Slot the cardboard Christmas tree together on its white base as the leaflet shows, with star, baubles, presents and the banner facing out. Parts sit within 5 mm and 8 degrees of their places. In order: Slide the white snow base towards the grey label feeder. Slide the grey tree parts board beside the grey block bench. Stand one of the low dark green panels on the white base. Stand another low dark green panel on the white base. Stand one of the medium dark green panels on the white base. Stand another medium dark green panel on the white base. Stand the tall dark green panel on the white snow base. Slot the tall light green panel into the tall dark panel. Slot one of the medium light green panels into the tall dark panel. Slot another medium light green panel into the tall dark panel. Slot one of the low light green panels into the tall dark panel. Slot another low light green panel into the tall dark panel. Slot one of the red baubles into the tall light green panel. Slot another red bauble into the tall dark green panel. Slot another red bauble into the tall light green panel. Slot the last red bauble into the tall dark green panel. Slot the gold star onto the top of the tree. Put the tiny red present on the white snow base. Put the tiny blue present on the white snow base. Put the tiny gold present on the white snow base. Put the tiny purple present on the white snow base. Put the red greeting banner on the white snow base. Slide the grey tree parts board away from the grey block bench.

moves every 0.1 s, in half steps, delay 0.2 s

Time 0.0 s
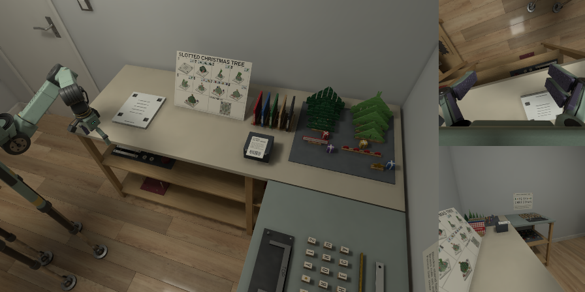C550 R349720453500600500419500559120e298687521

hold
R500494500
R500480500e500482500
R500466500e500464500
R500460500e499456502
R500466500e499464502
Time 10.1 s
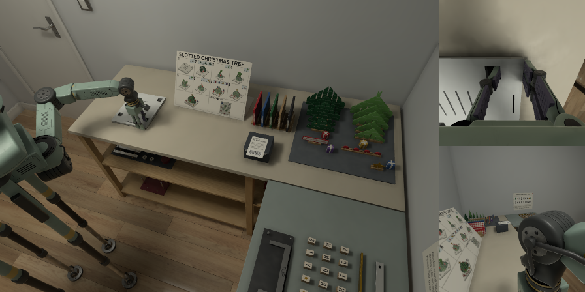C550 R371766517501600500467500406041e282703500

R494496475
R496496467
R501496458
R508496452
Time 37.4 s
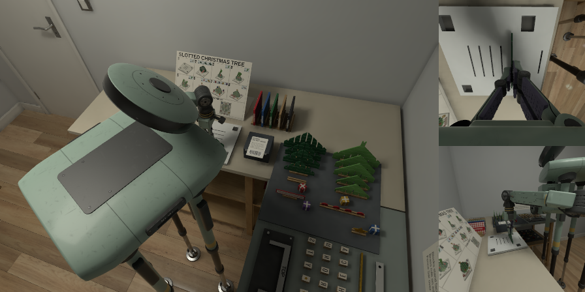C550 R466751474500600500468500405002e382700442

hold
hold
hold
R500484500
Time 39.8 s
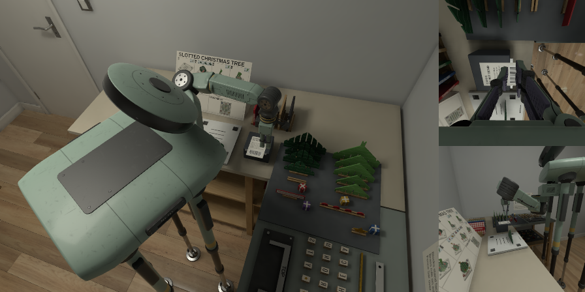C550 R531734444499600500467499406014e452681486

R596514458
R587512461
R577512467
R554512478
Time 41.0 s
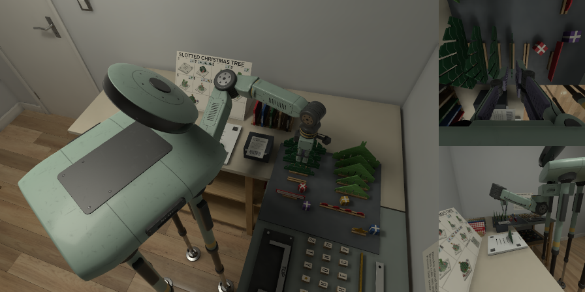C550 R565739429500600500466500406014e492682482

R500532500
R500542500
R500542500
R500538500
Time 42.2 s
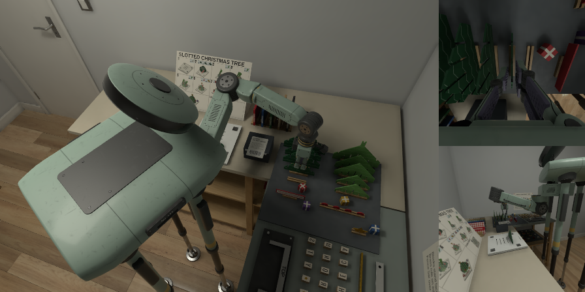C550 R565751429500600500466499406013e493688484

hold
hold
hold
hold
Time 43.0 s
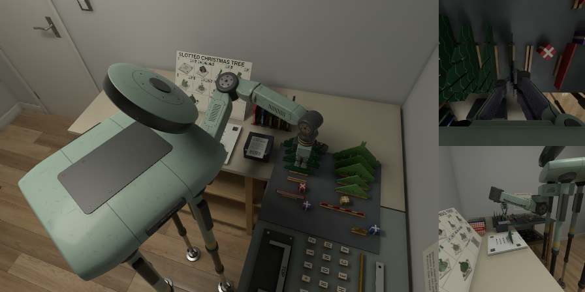C550 R565749429500600500466500406002e493687484

R458426532
R438434547
R423448559
R415460564
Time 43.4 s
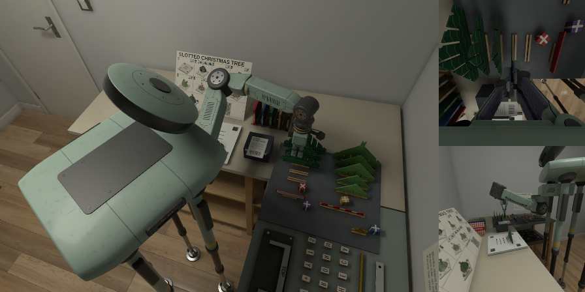C550 R558734434500600500466500406002e485681484

R415474564499498502500
R412482568
R410490569e394532507
R410496569e396538501
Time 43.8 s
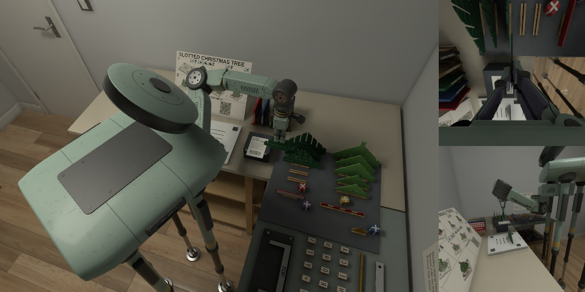C550 R538726449501600500467500406002e458683487

R410502569e391520485
R410504569e386506470
R410508569e386498458
R412512568e393502454
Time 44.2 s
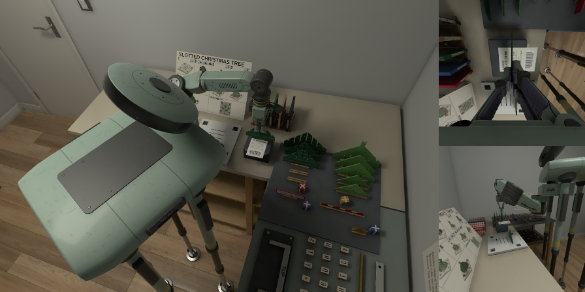C550 R521725462501600499467500406002e440688487

R413516566e401502448
R413520566e411502445
R415524564e420512448
R415528564e428508444
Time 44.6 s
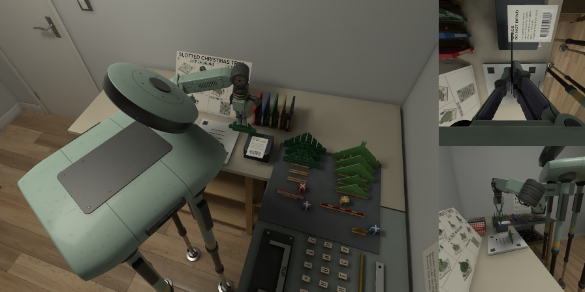C550 R502728476500600499467499406002e417688477

R416534563e437512447
R420540562502498501500
R429548554e457528465
R446552543e468504464
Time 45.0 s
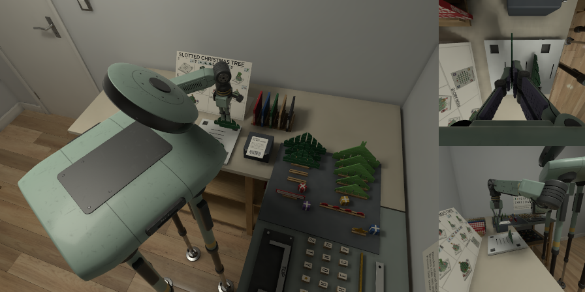C550 R484735490500600499467499406002e401691465

R466544527e481496475
R483534513
R496518505
hold
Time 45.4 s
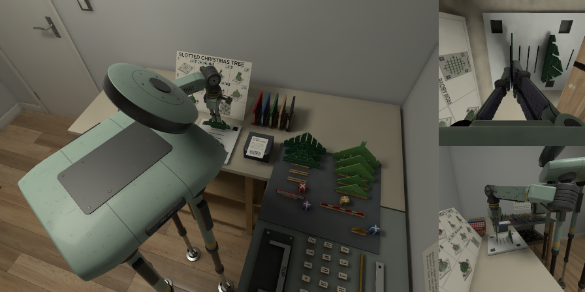C550 R474745497500600500467500405002e394694458

hold
R501500498
hold
R499504502497500501500
R501506504495500503500
R503508505494498504500
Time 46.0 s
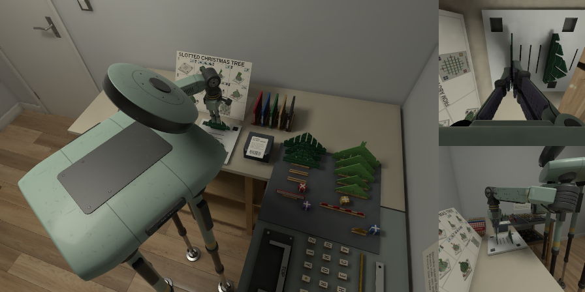C550 R474746498500600500468500405002e393695458

R503508503494498504500
R502508501
R502506501
R500506500
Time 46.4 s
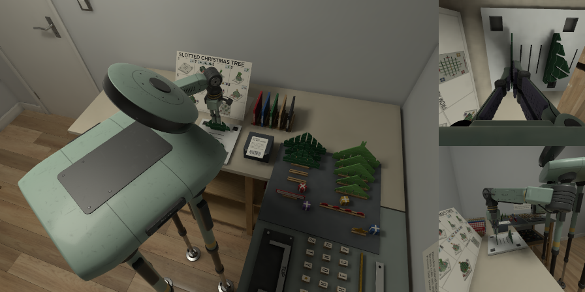C550 R474748498498600496468496405002e395695461

R500504500
R501504503
R502504507
R502504507
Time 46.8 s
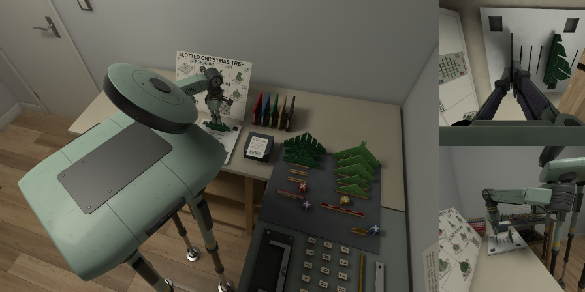C550 R474749499498600496468495405002e395695461

R502504507
R501506503504500499500
R499504497505500497500
R496506492508500496500
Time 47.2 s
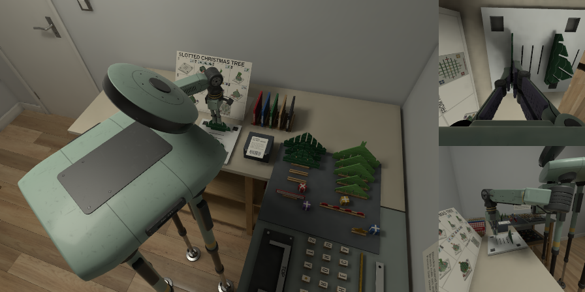C550 R475749499497600495468494405002e396696462

R494506492506500496500
R498508493
R499508497
hold
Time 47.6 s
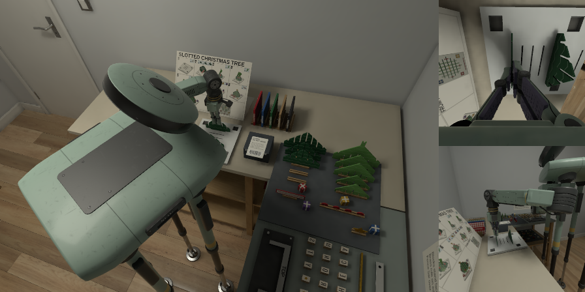C550 R474750498500600499468499405002e393697459

R500504500500500500510
R500502500500500500503
hold
R500500500
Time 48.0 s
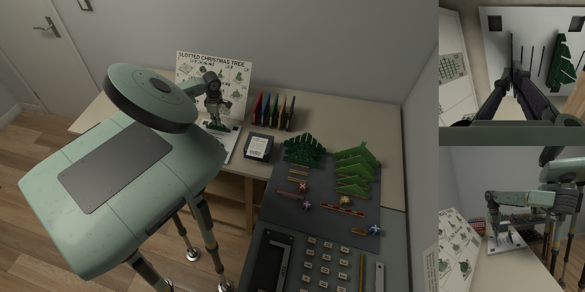C550 R474751498500600500468500405006e393697459

hold
hold
hold
hold
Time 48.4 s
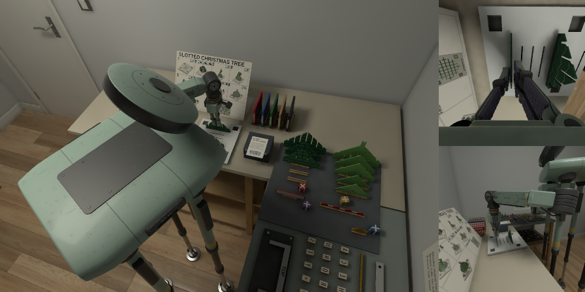C550 R474752498500600500468500405008e393698459

hold
hold
R500484500
R500466500
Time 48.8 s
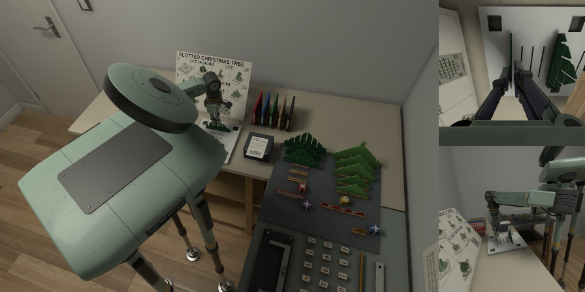C550 R474752498500600500468500405008e393698459

R503450499
R508442494500500500506
R525444483
R546452471
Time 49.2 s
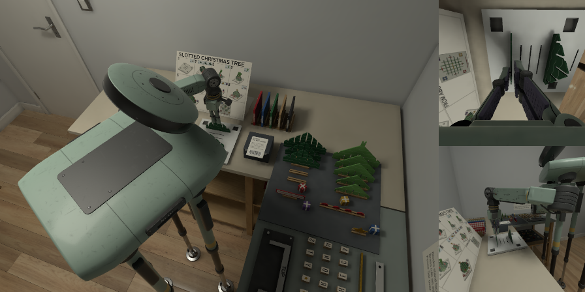C550 R474745498500600500468500405008e394695458

R566462459500502500500
R582468449
R588478445
R593482443
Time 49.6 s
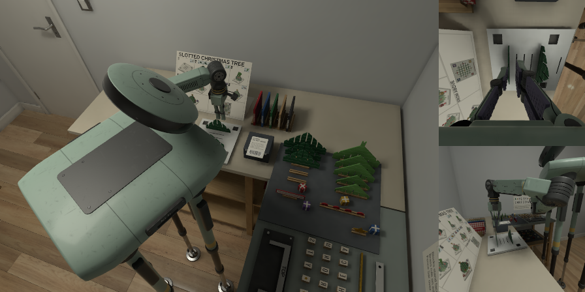C550 R483735492500600500467500405014e399687462

R591488442e573480547
R590492444e581494554
R590494444e587494550
R590496444e594506553
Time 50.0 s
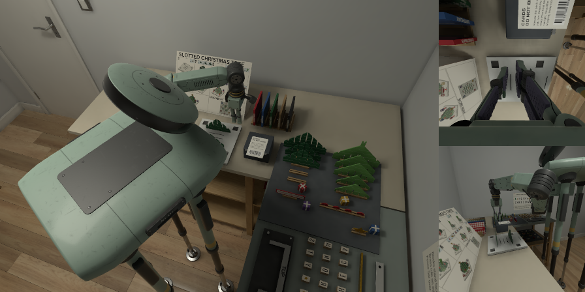C550 R502731480500600500467500406014e413680471

R594498441e601504546
R593498443e609506541
R593500443500502500500e613506534
R593502443e613500523
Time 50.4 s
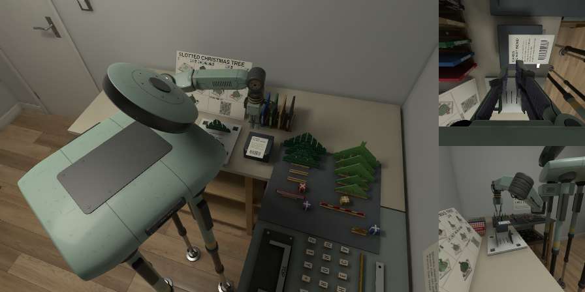C550 R522730468500600500467500406014e433680481

R593504443e614506517
R591502442e616516511
R591506442
R590506446
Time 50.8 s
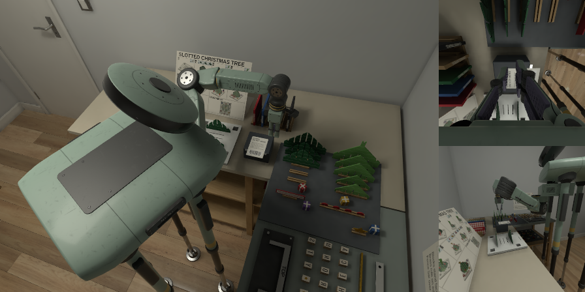C550 R544730454499600500466500406014e464682487

R582506449
R572508455
R551508468
R534506480
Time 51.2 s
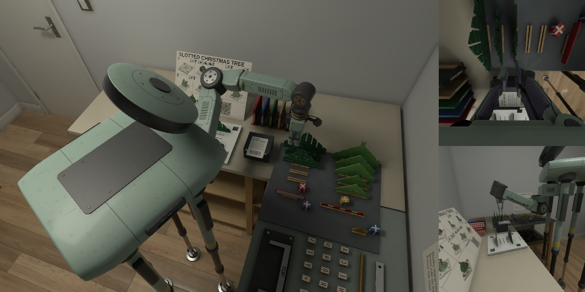C550 R560731444499600500466500406014e481680485

R515502492
hold
hold
hold
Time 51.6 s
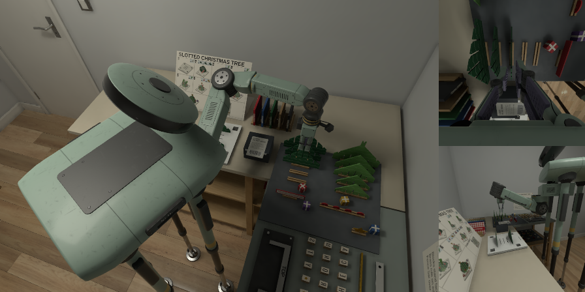C550 R568732439499600500466500406014e489680482

R500508500
R500518500
R500534500
R500542500
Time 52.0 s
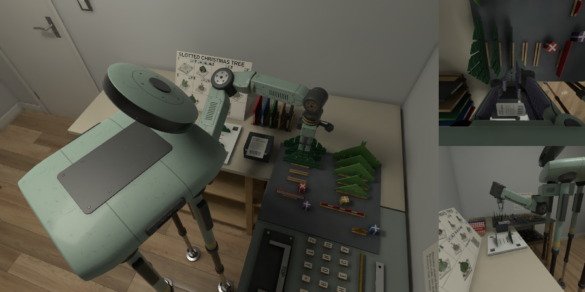C550 R568733439500600500466500406014e489680482

R500544500
R500538500
R498528499
R500516500
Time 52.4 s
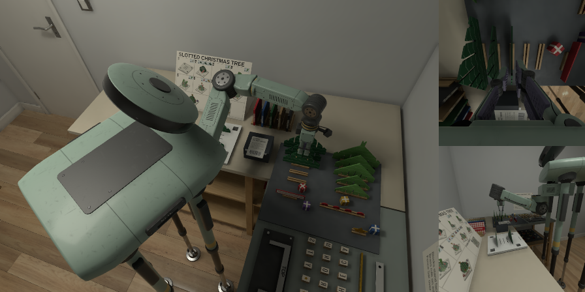C550 R568741439500600500467500406014e490684483

R499506502
hold
R500500500500502500486
hold
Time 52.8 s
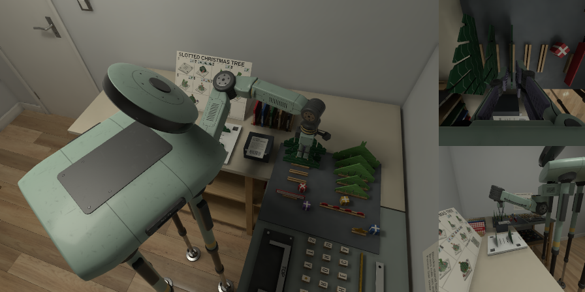C550 R568745439500600500466500406014e490685484

R500500500500500500500
hold
hold
hold
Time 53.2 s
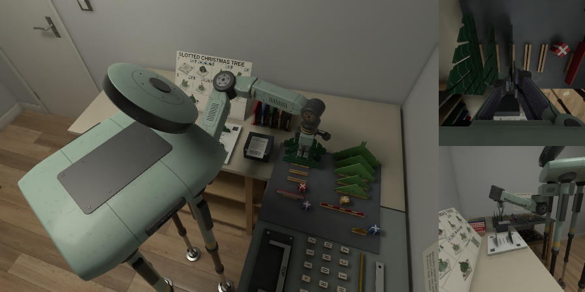C550 R568745439500600500466500406003e490685484

hold
hold
R500484500
R498464499
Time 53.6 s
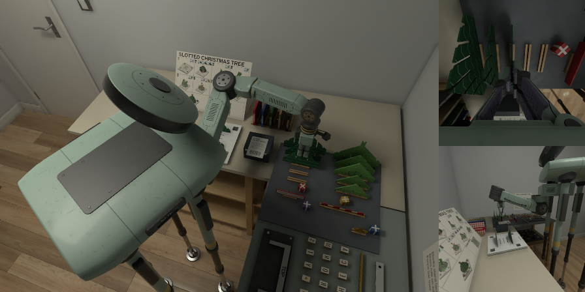C550 R568745439500600500466500406002e490685484

R491442503
R478430509
R453424520
R432430528
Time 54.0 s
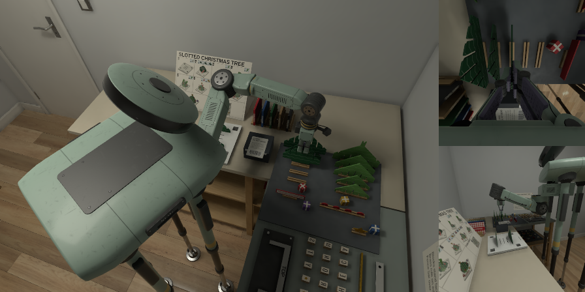C550 R566734440500600500466500406002e487681483

R417446533
R409460539
R404474540499498502500
R400482540
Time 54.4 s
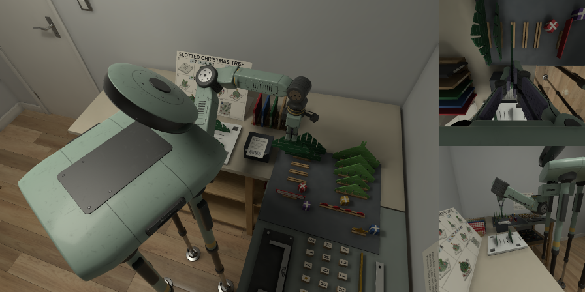C550 R552723446501600500466500406002e474677484

R400488540
R399494542
R399500542
R400506540e388518475
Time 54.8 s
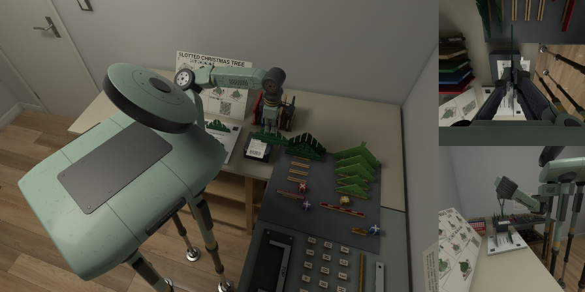C550 R528719455501600500467500406002e446682486

R399510542e382512463
R398512542e379504447
R402516541e385500434
R402520541e391504428
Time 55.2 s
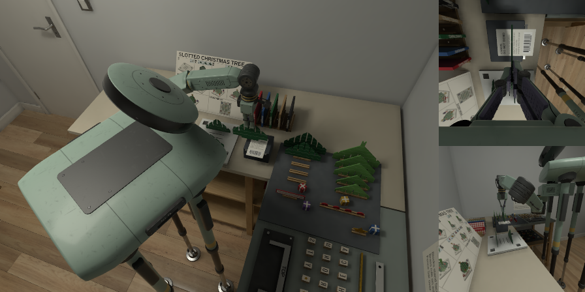C550 R507720464501600500467500406002e422685478

R402524541e400514427
R403528539e408514421
R404536540e415508413
R410542537e430514420
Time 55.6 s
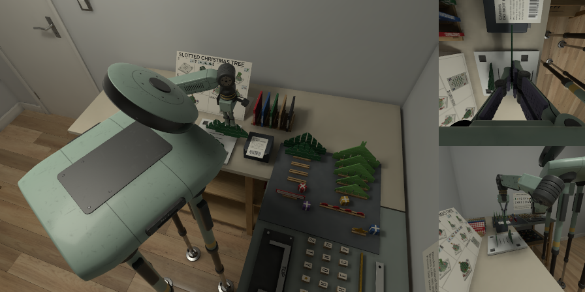C550 R489725472500600500467500406002e404687467

R425548530502498501500e446508427
R441550525e460510442
R463544517e477512467
R483532507
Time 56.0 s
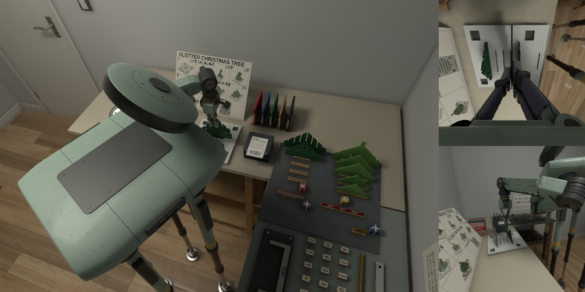C550 R471734479500600500468500405002e389690450

R495518503
hold
R500500500
hold
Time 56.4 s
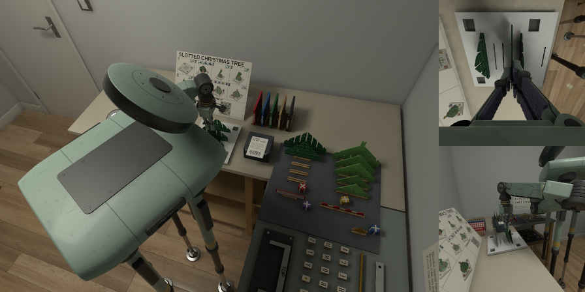C550 R468740480500600500468500405002e385693445

R500500500
R502502501497500501500
R503506503495500503500
R503508505494498504500
R503508505494498504500
R501506503
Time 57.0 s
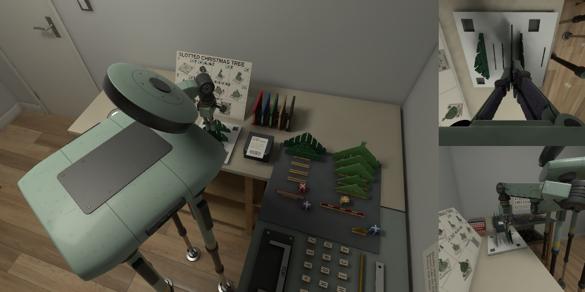C550 R468741481498600497468497405002e387692447

R502506501
R500506500
R500504500
R501502503
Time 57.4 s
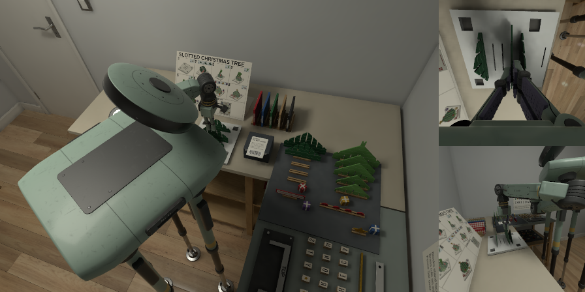C550 R468742481497600496468495405002e388692449

R503502505
R503502505
R503502505500500500500
R502502507
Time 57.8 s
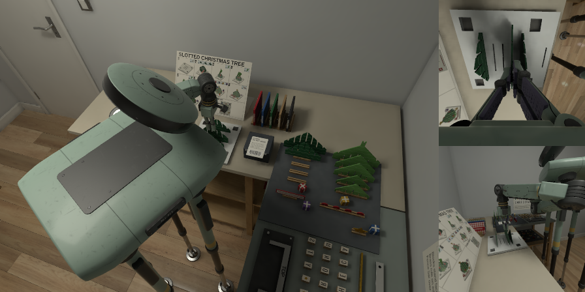C550 R469743482497600496468495405002e388692449

hold
R498502499505500497500
R497504495508500496500
R496506492508500496500
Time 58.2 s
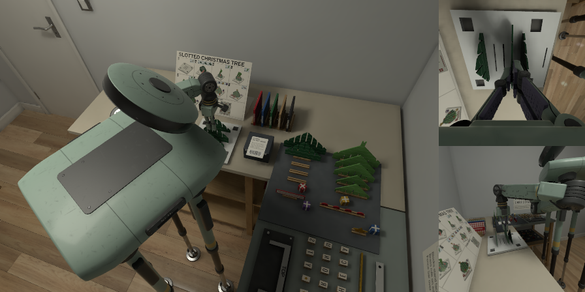C550 R469743483497600495468494405002e388692450

R496506492505500497500
R496506492503500497500
R497506495
R499508497
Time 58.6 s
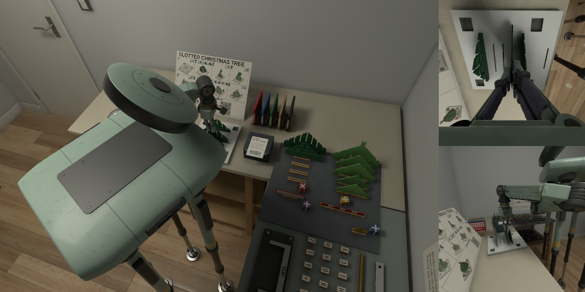C550 R468744481500600500468500405002e386694447

hold
R500504500500500500510
R500500500500500500503
R500500500
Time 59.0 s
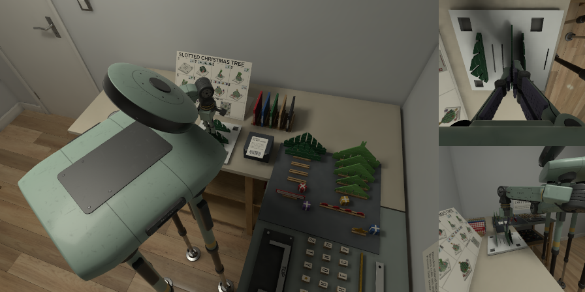C550 R468745481501600500468500405002e385695446

hold
hold
hold
hold
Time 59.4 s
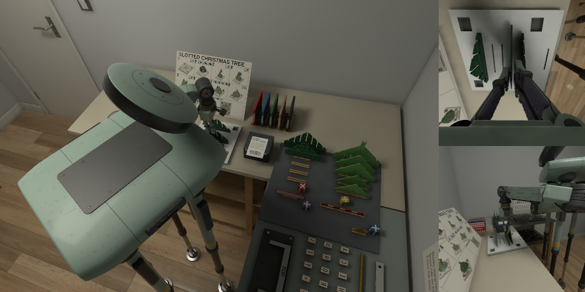C550 R468745481501600500468500405008e385695446

hold
R500484500
R500466500
R503452499
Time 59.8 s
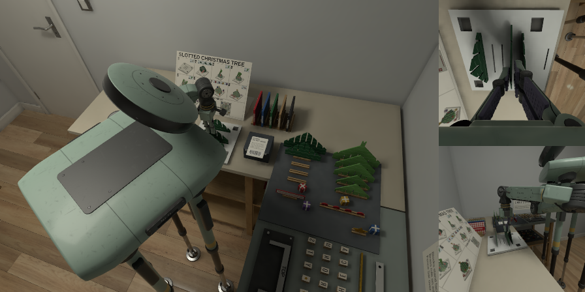C550 R468745481501600500468500405008e385695446

R509446497500500500506
R526448492
R547456486499502502500
R572466480
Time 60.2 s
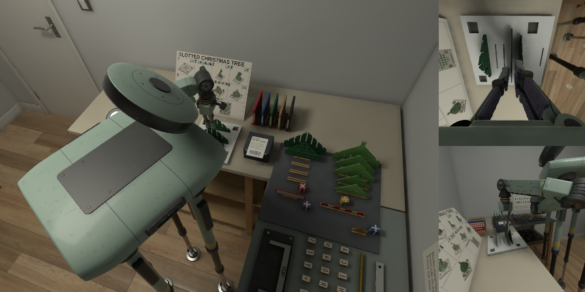C550 R469734480501600501468501405012e386691446

R591474473
R597484469e571476572
R601488468e580490582
R600494472e587502582
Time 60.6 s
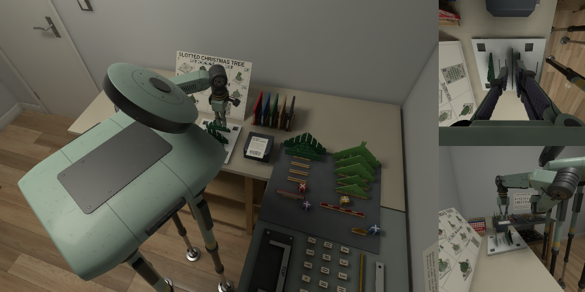C550 R485727475499600500467500406014e396681455

R601498470e593492569
R604500467e602498568
R601500470e604502560
R603504469e609498551
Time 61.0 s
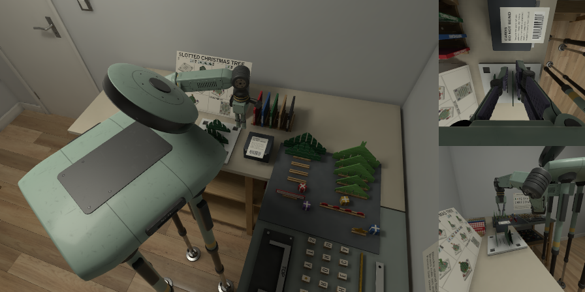C550 R507726469499600500467500406014e416679471

R603506469e613508546
R601506470e611508535
R602508471499502497500e611504522
R601508470e613518521
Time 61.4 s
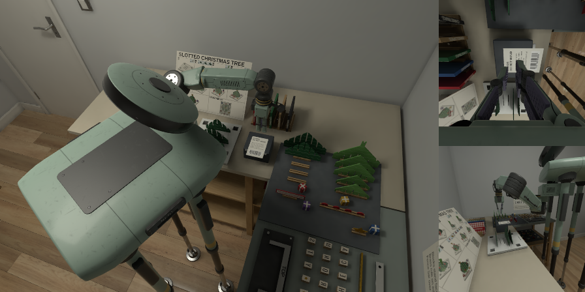C550 R529727462499600500467500406014e439679483

R603510469e615520515
R602514471e609508501
R598514472
R591512473
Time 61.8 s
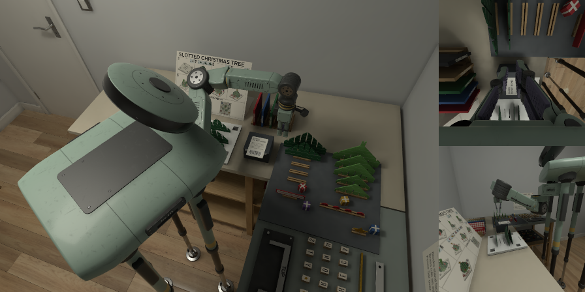C550 R550729455499600499466499406014e464681487

R579512478
R558512484
R535510491
R516504497501502498500
